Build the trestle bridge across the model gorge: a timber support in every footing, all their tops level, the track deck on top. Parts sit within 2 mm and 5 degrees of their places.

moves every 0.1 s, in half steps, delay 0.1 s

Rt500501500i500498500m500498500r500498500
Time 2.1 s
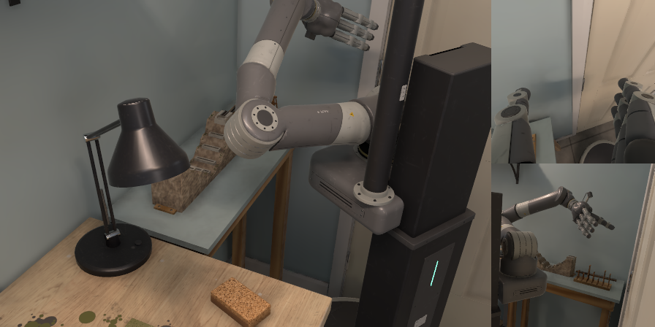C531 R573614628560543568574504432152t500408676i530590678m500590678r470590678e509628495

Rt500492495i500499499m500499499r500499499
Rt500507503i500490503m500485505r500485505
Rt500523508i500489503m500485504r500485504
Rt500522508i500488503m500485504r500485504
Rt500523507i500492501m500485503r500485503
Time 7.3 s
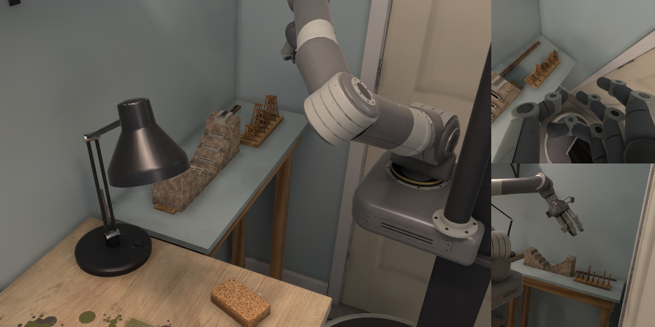C531 R546626600509579560595475518013t500479676i530551678m500515679r470474630e545595462

R483506523478464499500r500500496e507436552
R483504523480464501500r500500496e509436556
R483500523482462503500r500500496e511440556
R485496523484462507500r500501496e515442557
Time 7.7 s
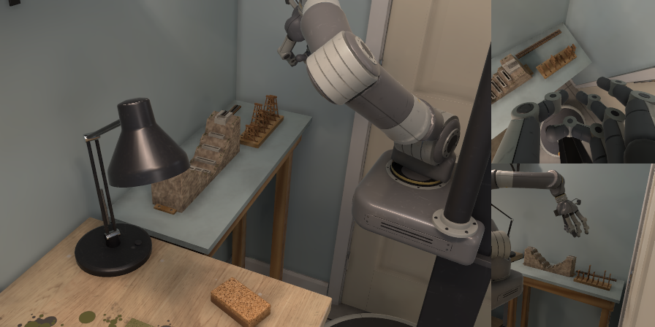C531 R542628604494588547586480548013t500479676i530551678m500515679r470474625e546581474

R487492523486464509500r500501496e519446555
R487488523490464509500r500501496e521450553
R489486523494464508500e523454549
R491484522497468510500e524458547
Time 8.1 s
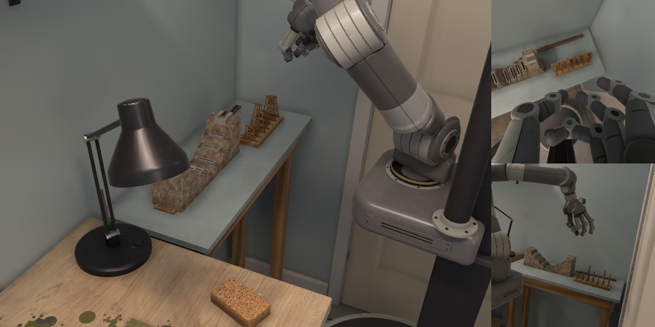C531 R538625609477590536570490571013t500479676i530551678m500515679r470475620e551570486

R493482520499470512500e524464545
R495480518499472512500e524468541
R497480516501476510500e524472535
R497482516503480510500e522476529
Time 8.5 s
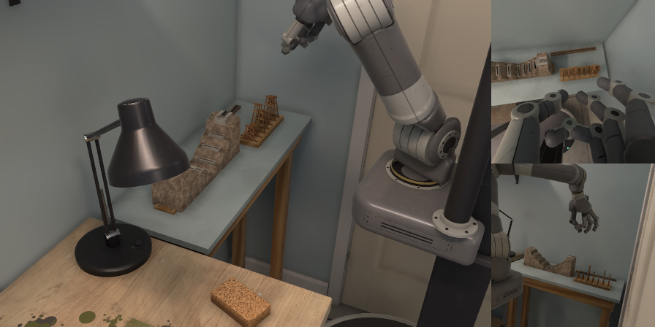C531 R537621613463588529554495584013t500479676i530551678m500515679r470475619e556562495

R499484514503482510500e519480525
R501486512502486508500e517484521
R501488510502490506500e513488515
R498492506502492504500e509492510
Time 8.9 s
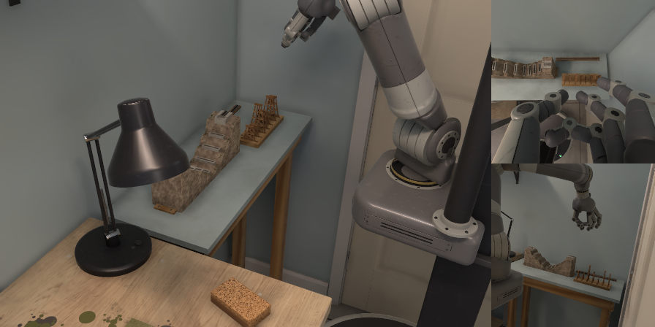C531 R536618616455585525544497590013t500479676i530551678m500515679r470475619e560558500

R500496502
hold
hold
hold
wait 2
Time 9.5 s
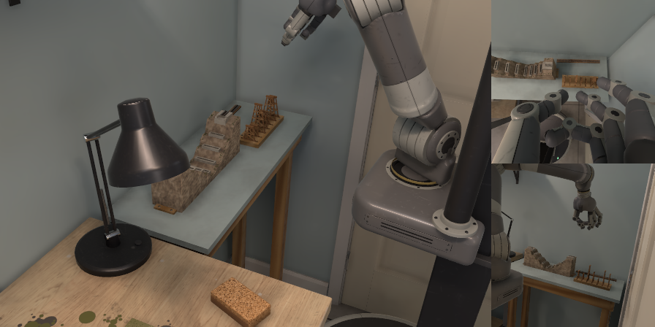C531 R536617616454585525543496590013t500479676i530551678m500515679r470475619e561558500

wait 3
R494514504500500502500
R489530511
R481550517
R475566523502500502500
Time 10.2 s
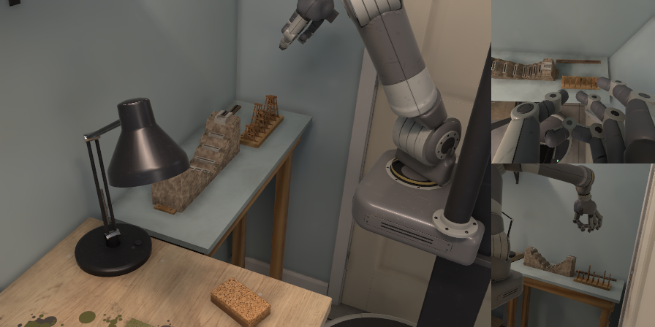C531 R534624618453585525542497590013t500479676i530551678m500515679r470475619e559558503

R471580528
R467588530502500502500
R466592532502502504500
R465592530502502504500
